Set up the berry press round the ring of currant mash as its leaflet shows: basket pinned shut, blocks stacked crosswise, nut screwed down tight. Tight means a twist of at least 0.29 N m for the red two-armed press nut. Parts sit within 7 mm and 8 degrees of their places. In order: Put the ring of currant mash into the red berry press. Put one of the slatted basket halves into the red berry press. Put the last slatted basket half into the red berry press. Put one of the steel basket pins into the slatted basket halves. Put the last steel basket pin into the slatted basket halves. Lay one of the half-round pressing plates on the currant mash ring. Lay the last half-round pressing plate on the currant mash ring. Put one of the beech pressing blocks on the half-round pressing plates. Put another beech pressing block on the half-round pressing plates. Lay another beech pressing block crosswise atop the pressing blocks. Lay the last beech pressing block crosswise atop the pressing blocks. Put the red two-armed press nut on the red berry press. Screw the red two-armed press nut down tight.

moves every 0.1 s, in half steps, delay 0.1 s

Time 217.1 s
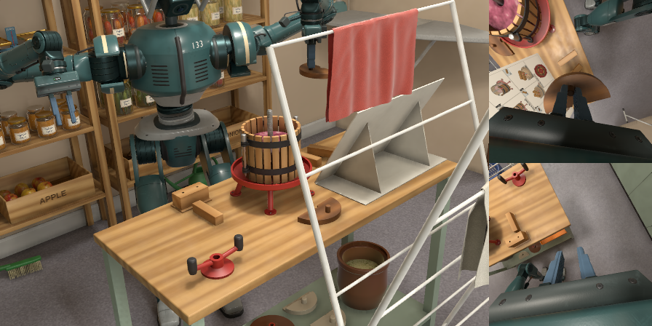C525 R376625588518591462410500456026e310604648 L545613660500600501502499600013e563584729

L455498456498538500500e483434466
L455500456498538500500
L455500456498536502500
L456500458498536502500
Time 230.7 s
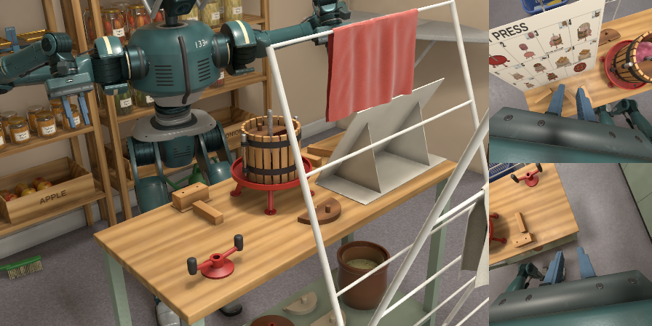C525 R387625583522591465415500448026e314604636 L567615653515591462402507480023e563601738

L492502487497484505500
L494500489497486505500
L495498491497490505500
L497498492498492502500
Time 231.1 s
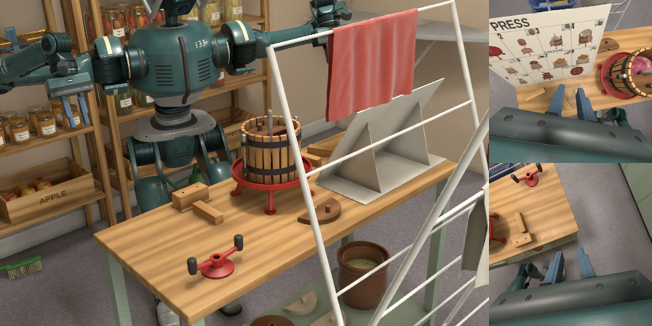C525 R387625583522591465415500448026e315604636 L566615650515591461406502467023e565603735

hold
L500500498498498500500
hold
hold
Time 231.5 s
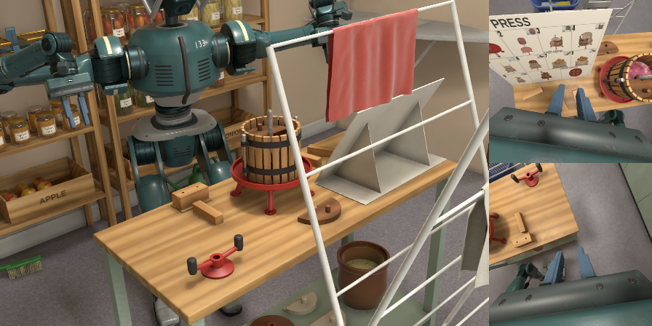C525 R387625583522591465415500448026e315604636 L565615649516591461407500463023e566603734

hold
B500498507
B500496518
B501493532
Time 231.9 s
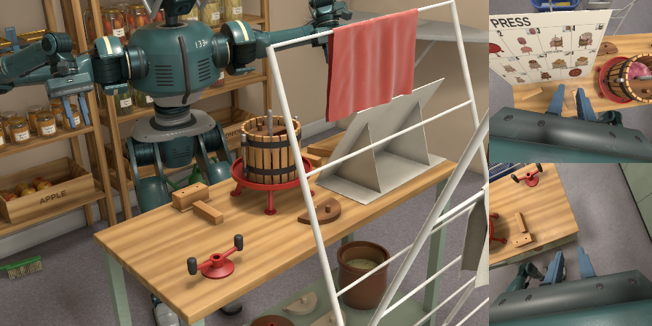C525 R388625582522591465415500447026e315604635 L565615650516590460407500463023e565603735

B501490544
B501488554
B501486562
B501484569
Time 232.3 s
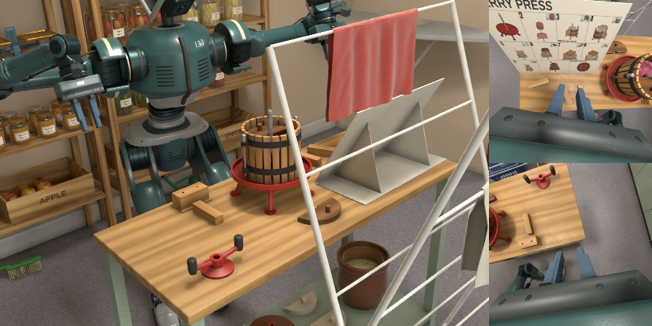C525 R398625575526591468423500437026e320604618 L566615664521590463413500451023e555603749

B502483573
B502484575
B502484574
B502484570
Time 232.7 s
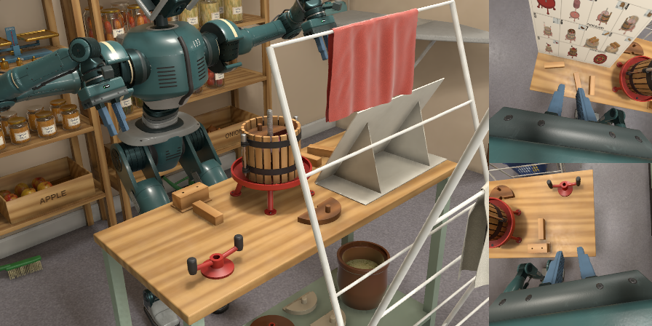C525 R419625566533591474438500421026e333604591 L564615690529590468425500434023e534603770

B501485564
B501488556
B501490547
B501492535
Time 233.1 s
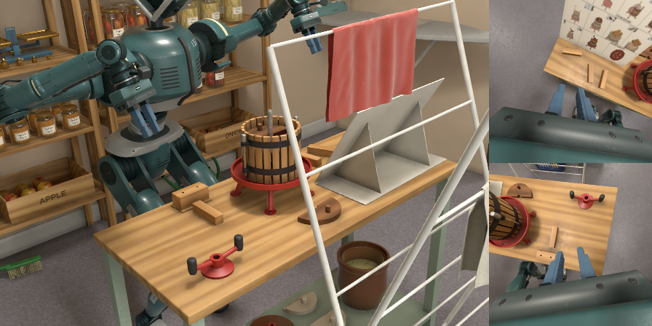C525 R439625562537591481455500411026e350604570 L556615712534590474440500420023e512603785

B500495522
B500498510
hold
hold
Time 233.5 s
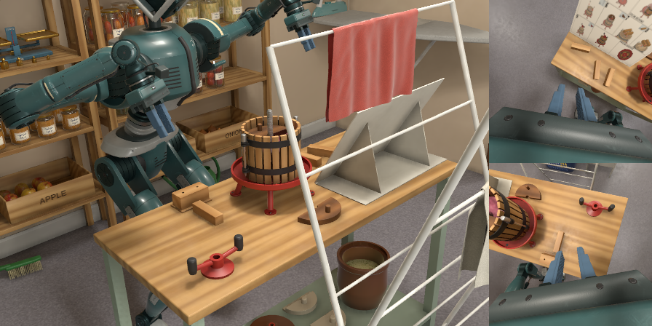C525 R447625562538591484462500408026e358604562 L553615720536590477446500416023e503603790

hold
hold
hold
R512504500500498500516
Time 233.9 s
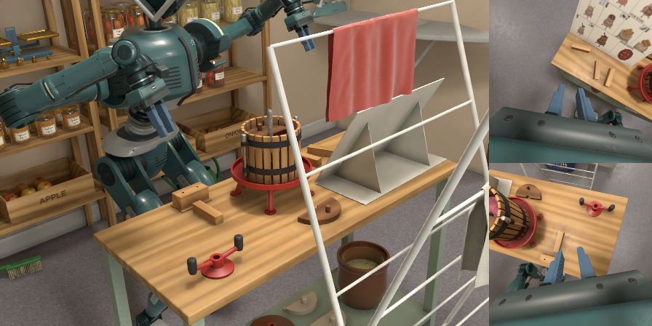C525 R447625562539591484462500408026e357604562 L553615720536590477446500416023e503603790

R525510503500494500500
R545520504500488498500
R563526505499484496500
R580532507499480496500
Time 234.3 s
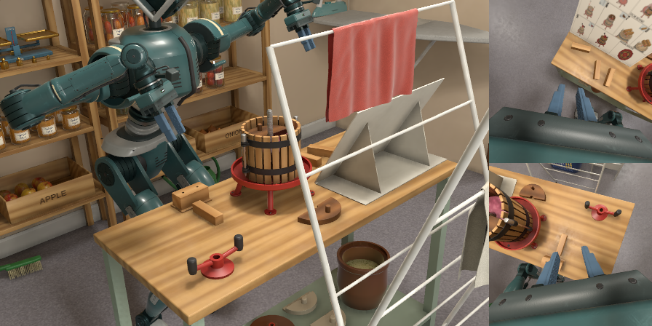C525 R455628563540591487468500405042e362604560 L553615720536590477446500416023e503603789

R590536507499476496500
R594538509499474496500
R594538509497474496500
R594540509497476496500
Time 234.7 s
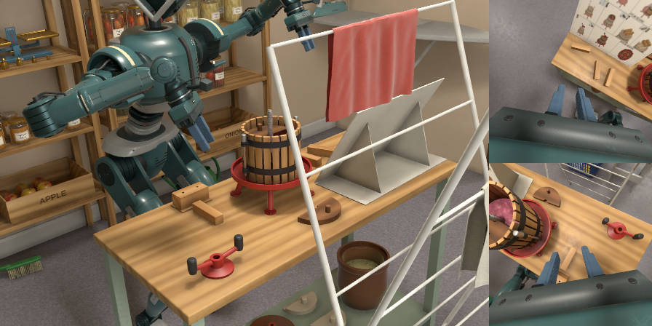C525 R474636564544590494486500401042e377607553 L553615720536590477446500416023e503603790

R596538509499476494500
R594538509501476494500e580516493
R594538509501476494500
R594536509499476494500
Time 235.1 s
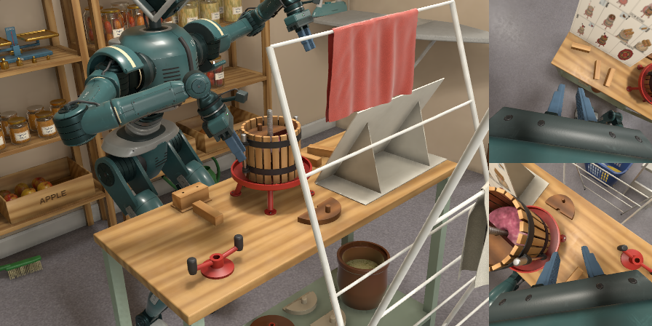C525 R495644566547588502504501400042e395612550 L553615720536590477446500416023e503603789

R594538509499474496500
R594540509499474496500
R594538509501476494500
R594536507501476494500
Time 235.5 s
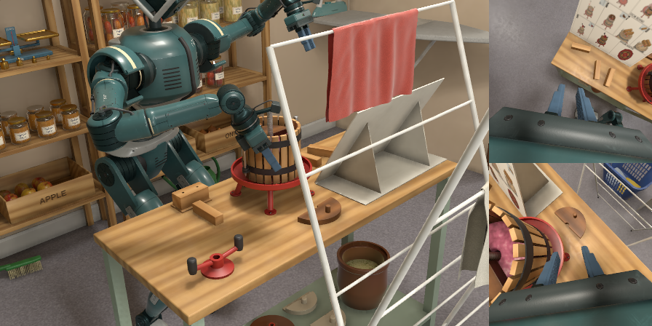C525 R516653568548587512523500403042e414617551 L553615720536590477446500416023e503603789

R592538507501476496500
R594538509501476496500
R592536509501476494500
R582532507499478494500
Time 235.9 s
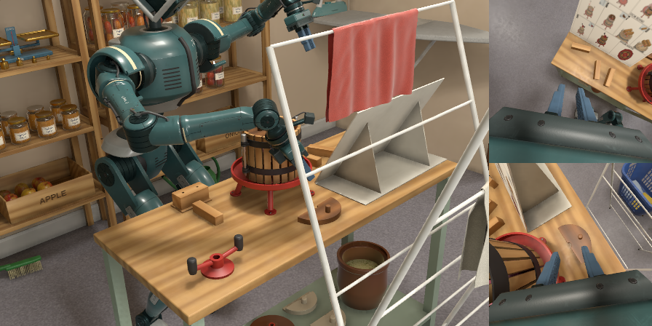C525 R536661570547585522541501409042e433621558 L553615720536590477446500416023e503603789

R569526504499482496500
R551518503502488498500
R533510501500492498500
R516504500500496498500
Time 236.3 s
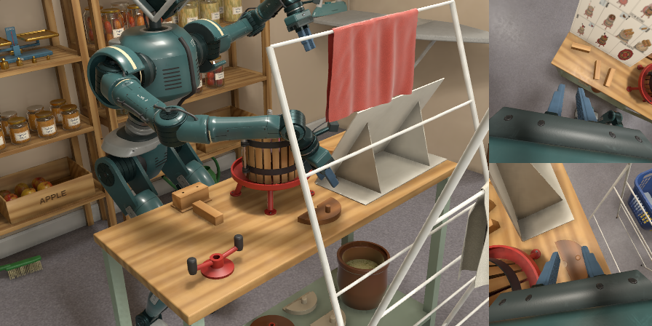C525 R550667571546584528552501414042e449623568 L553615720536590477446500416023e503603789

hold
hold
hold
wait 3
R495504497500502500500
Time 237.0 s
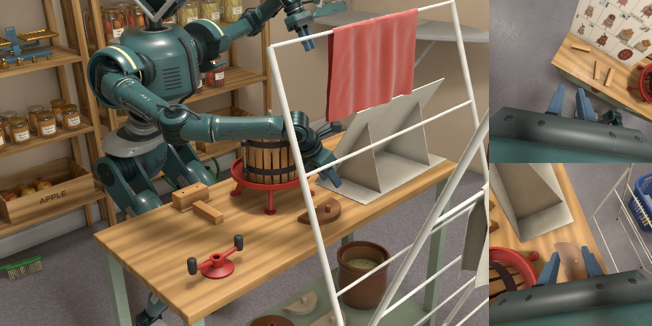C525 R551667571546584529553500415042e452623571 L553615720536590477446500416023e503603789

R493510493500504500500
R492520489500506500500
R490528489500506500500
R491540491500504500500
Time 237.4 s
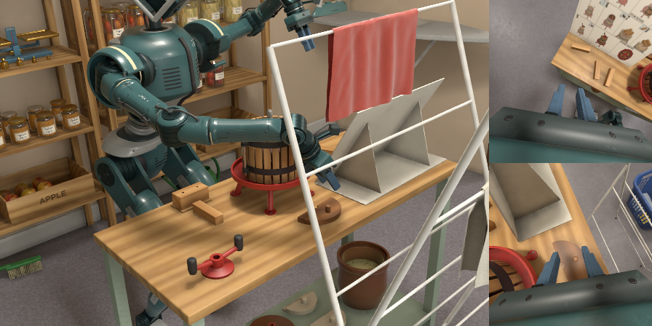C525 R550669569547584527550500414042e450624569 L553615720536590477446500416023e503603789

R495548493
R497550496500502500500
R500544500
R500536500
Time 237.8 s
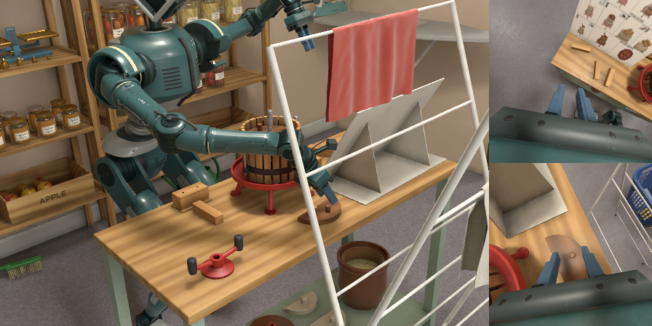C525 R548679568548584526548500412042e449628570 L553615720536590477446500416023e503603789

R500526500
R500518500
R500510500
R500504500
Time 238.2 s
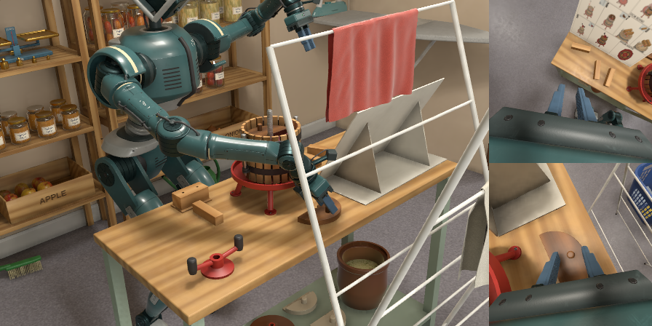C525 R548685568548584526548500412042e450631571 L553615720536590477446500416023e503603789

hold
R500500500500500500460
R500500500500500500460
R500500500500500500460
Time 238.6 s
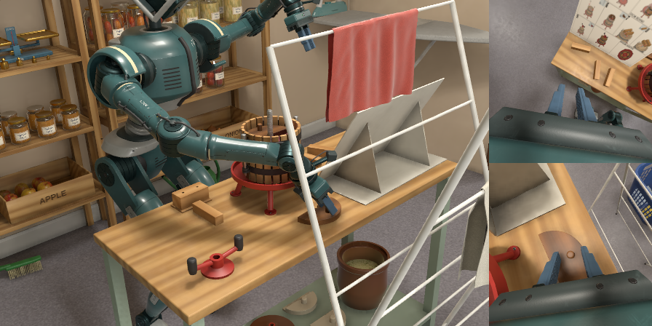C525 R548686568548584526548500412035e450631572 L553615720536590477446500416023e503603789

hold
hold
hold
hold
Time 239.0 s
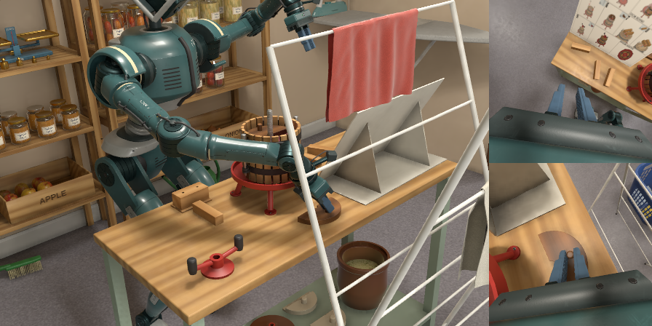C525 R548686568548584526548500412013e450631572 L553615720536590477446500416023e503603789

hold
R500494500
R500484500
R498468502
R496454503
R493436505
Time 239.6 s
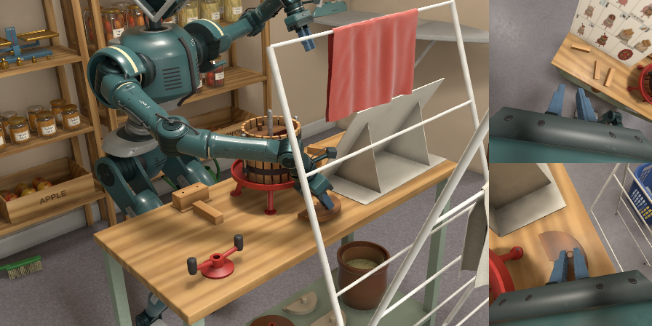C525 R548682568548584526548500412013e449630570 L553615720536590477446500416023e503603789

R491420509
R488410512500502500500
R486404514
R484402514500502500500
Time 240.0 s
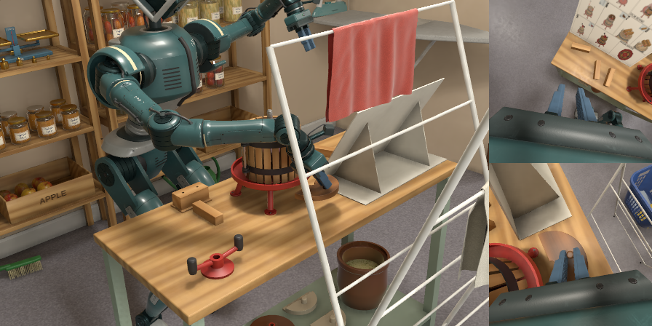C525 R546666570548584526547500412013e445623565 L553615720536590477446500416023e503603789

R484400514
R486400514
R486400516500502500500
R484402516
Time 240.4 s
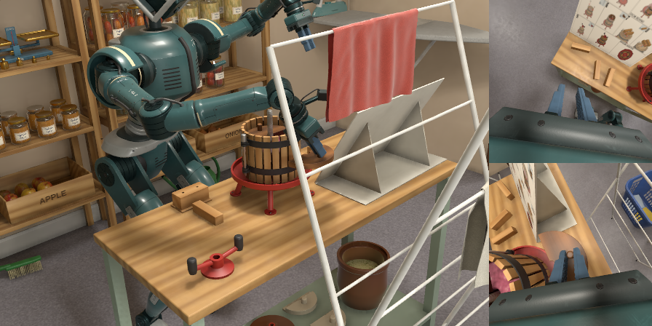C525 R543644573548584525546499411013e443614562 L553615720536590477446500416023e503603789

R482404517502502500500
R475416524
R466432531500502500500
R456454543
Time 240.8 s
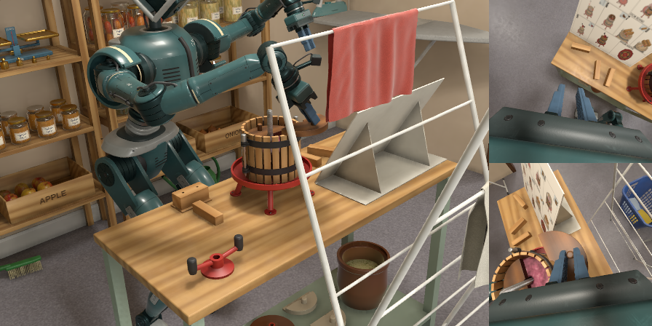C525 R538624577549584524545500411013e441605561 L553615720536590477446500416023e503603789

R447474550
R448500548
R454522543
R468536531502502502500
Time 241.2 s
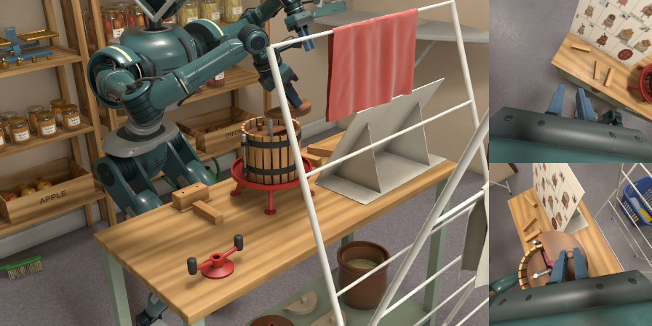C525 R528618587550584523544499410013e434603557 L553615720536590477446500416023e503603789

R482540517
R493536507
R498526502
R500512500
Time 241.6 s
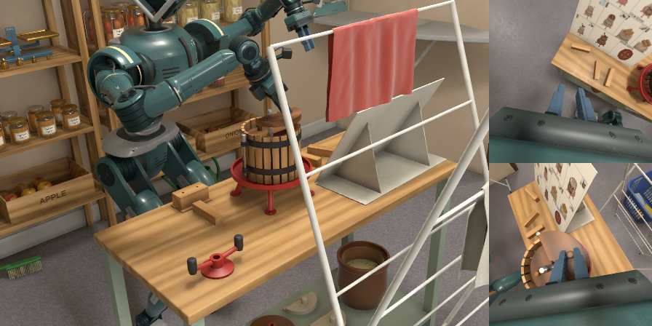C525 R523626592549584524543500410013e430607555 L553615720536590477446500416023e503603789

R500502500
hold
R500500500
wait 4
R498500502
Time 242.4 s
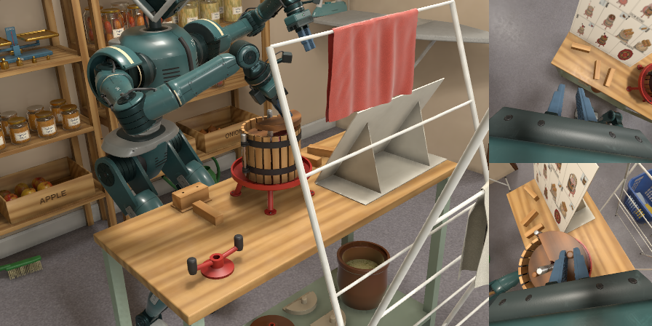C525 R523627592549584524543500410013e430608555 L553615720536590477446500416023e503603789

R497502505
R495504505498502500500
R493506505
R493504507500502500500
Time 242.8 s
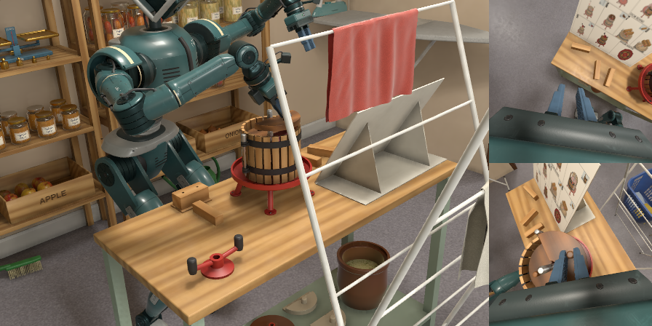C525 R522628593549584523542499409013e430608555 L553615720536590477446500416023e503603789

R493504507500502500500
R493506507
R493506507500502502500
R495506507
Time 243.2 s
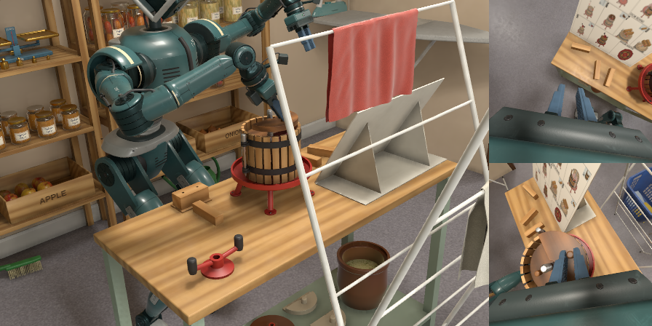C525 R521629594549584522541499409013e429609554 L553615720536590477446500416023e503603789

R497506505
R496510503
R498510502
R498510500
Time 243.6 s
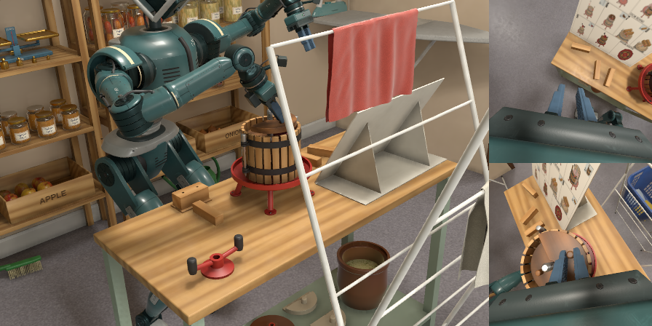C525 R520631595549584522541500409013e428609554 L553615720536590477446500416023e503603789

R500508500
R500508500
hold
hold
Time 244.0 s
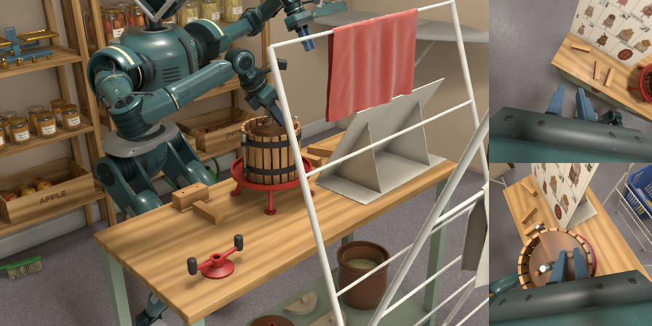C525 R520633595549584522541500409013e428610554 L553615720536590477446500416023e503603789

hold
R500502500
R500506500
R500512498
R500516498
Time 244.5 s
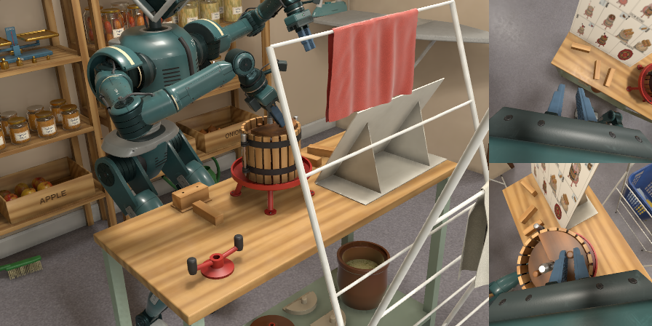C525 R520634595549584522541500409013e428611554 L553615720536590477446500416023e503603789

R500522500
R500524500
R500524500e492504497
R500522500
